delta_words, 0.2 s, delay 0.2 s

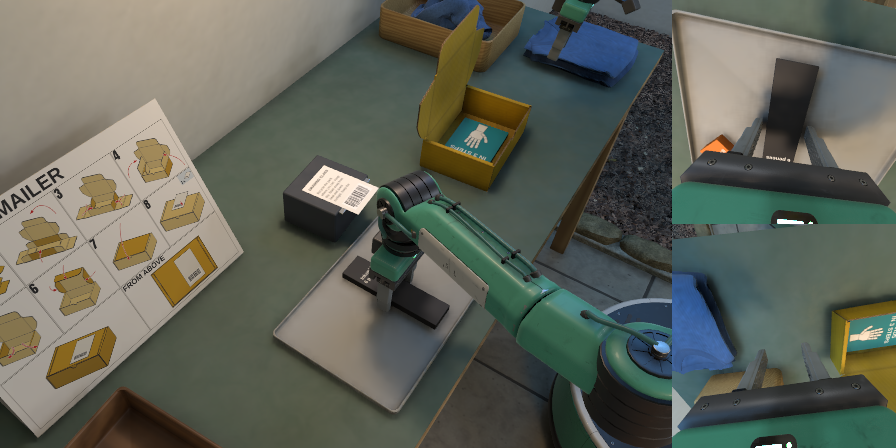R 477 696 1144, -12 99 6, -50 -1 -87, 50. L 110 820 604, 0 100 0, -58 0 -82, 62. Base. Camera 838, 1 74 67, 100 -1 0

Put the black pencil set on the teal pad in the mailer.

R right 0 L down 1 tipaway 0 close 5 B500500500
